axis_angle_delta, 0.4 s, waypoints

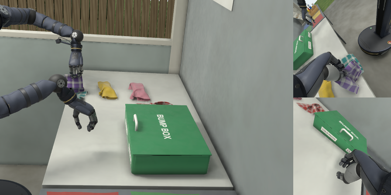R 573 -218 118, 0 0 -100, 99 17 0, 21, tips 15 29 124, 21 65 125, 4 65 125, -13 66 122, -27 67 109. L 415 384 113, -1 19 -98, -8 98 19, 0, tips 15 -38 126, 20 -53 126, 4 -53 126, -13 -47 122, -27 -49 109. Base. Camera 773 -1542 832, 3 92 -39, 100 0 8

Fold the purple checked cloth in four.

right position: 0.0 -0.1 0.0; gripper: 2.1; thumb: 0.0 0.0 0.0; index: 0.0 0.0 0.0; middle: 0.0 0.0 0.0; ring: 0.0 0.0 0.0
left position: 0.0 -2.5 -2.5; rotation: 1.00 0.08 0.01 7.3; thumb: 0.2 -2.3 -0.9; index: 0.0 1.1 -0.4; middle: 0.0 0.7 -0.3; ring: 0.0 -0.1 0.0; little: 0.0 -0.1 0.0
base: 0.0 0.0 0.0
